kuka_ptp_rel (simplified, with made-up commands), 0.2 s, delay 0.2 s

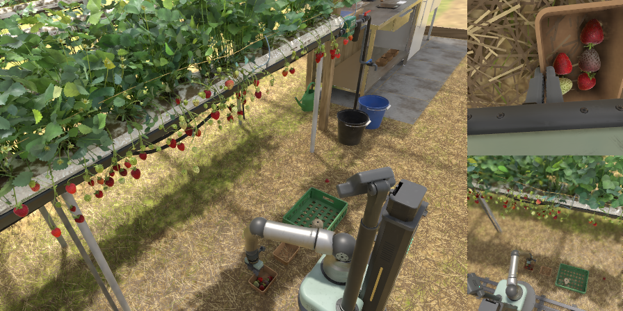R joints -19 89 -18 82 52 26 58, 503 45 50, -12 0 -99, -99 0 12, 3. Torso joints 81. Camera -229 894 1781, 56 -58 -59, -75 -65 -8

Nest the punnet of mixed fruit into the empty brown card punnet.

GRIP(0.0)
